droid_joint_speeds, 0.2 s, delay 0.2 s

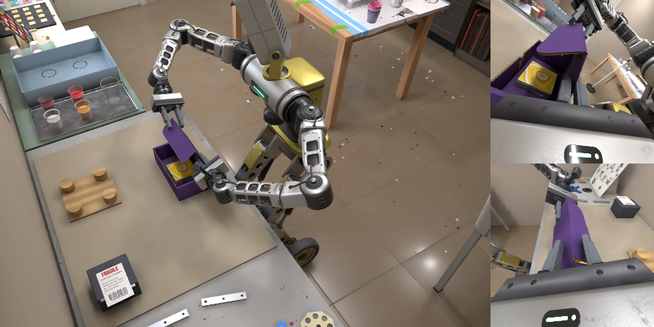R joints 102 61 -104 115 -27 34 -84, 417 -64 193, 10 93 -37, 96 1 27, 37. L joints 91 62 -107 109 -5 45 -78, 394 83 144, -6 -98 -20, -92 -2 38, 7. Torso joints 318. Base. Camera 762 1053 1196, -34 -60 -72, -87 49 0

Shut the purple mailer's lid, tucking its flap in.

[-0.01, 0.00, 0.00, -0.01, 0.00, 0.00, 0.00, 0.67, 0.03, 0.09, -0.01, 0.05, -0.05, 0.07, 0.02, 0.58, 0.000, 0.000, 0.000, 0.00]
